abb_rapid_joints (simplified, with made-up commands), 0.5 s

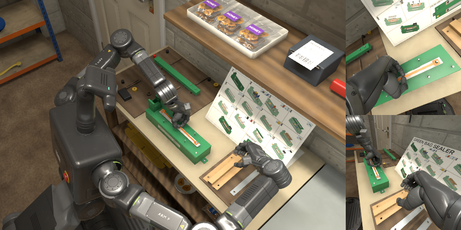R joints 106 65 -81 77 138 -79 -29, 522 -303 950, -28 44 -85, 64 75 17, 35, tips 15 22 124, 21 72 125, 4 72 125, -12 73 122, -28 74 109. L joints 123 20 -100 111 89 -77 107, 442 -21 869, -30 -23 -92, -92 -20 35, 0, tips 17 -36 106, 19 -52 108, 6 -44 65, -10 -42 57, -22 -41 52. Torso joints 151. Base. Camera -15 -746 2000, 32 55 -77, 86 -51 0
T_ROB_R: MoveAbsJ [105.9,65.3,-81.1,77.1,138.4,-79.1,-29.5], v10, fine, tool0;
T_ROB_R: g_MoveTo 34.8;
T_ROB_R: Set_thumb [14.9,21.9,124.0];
T_ROB_R: Set_index [21.0,71.7,125.1];
T_ROB_R: Set_middle [4.1,71.7,125.3];
T_ROB_R: Set_ring [-12.4,72.8,121.7];
T_ROB_R: Set_little [-27.5,74.2,109.4];
T_ROB_L: MoveAbsJ [123.2,20.3,-100.0,110.6,89.2,-76.7,107.5], v10, fine, tool0;
T_ROB_L: g_MoveTo 0.0;
T_ROB_L: Set_thumb [17.1,-36.5,106.2];
T_ROB_L: Set_index [19.1,-51.5,108.1];
T_ROB_L: Set_middle [6.5,-44.4,64.5];
T_ROB_L: Set_ring [-10.2,-42.4,57.1];
T_ROB_L: Set_little [-21.6,-41.0,52.1];
Set_torso [150.6];
Set_base [0.0,0.0,0.0];

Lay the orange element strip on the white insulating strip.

T_ROB_R: g_MoveTo 35.0;
T_ROB_R: Set_thumb [15.0,21.6,124.0];
T_ROB_R: Set_index [21.0,71.9,125.2];
T_ROB_R: Set_middle [4.1,71.9,125.3];
T_ROB_R: Set_ring [-12.5,72.7,121.8];
T_ROB_L: MoveAbsJ [123.5,20.2,-99.8,110.7,89.5,-77.1,108.0], v10, fine, tool0;
T_ROB_L: g_MoveTo 0.1;
T_ROB_L: Set_thumb [18.0,-41.4,103.6];
T_ROB_L: Set_index [19.3,-49.1,107.2];
T_ROB_L: Set_middle [6.4,-44.5,64.6];
T_ROB_L: Set_ring [-10.3,-42.6,56.8];
T_ROB_L: Set_little [-21.0,-40.2,52.8];
